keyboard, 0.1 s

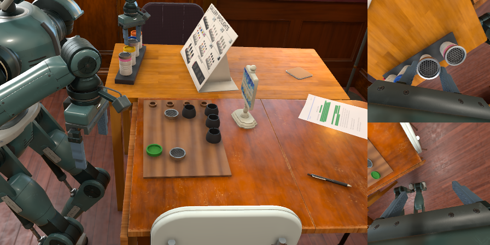R -172 519 628, 1 100 0, -20 0 -98, 110. L -197 680 1573, 0 100 0, -75 0 -66, 54. Base. Camera 838, 3 58 81, 100 -5 0

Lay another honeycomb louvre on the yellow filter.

L> x6
